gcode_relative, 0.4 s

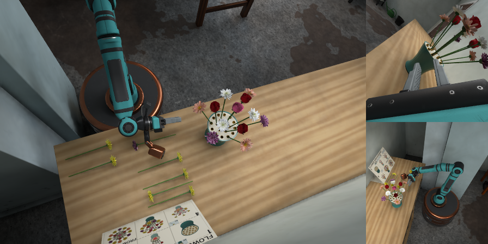R 525 100 968, 32 95 -7, 46 -9 89, 28. Base. Camera 832 -184 1968, -26 28 -92, 51 85 11

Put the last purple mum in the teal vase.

G91 G1 X-6.4 Y-33.5 Z-19.1 A-16.6 B-19.4 C16.2 S28.1
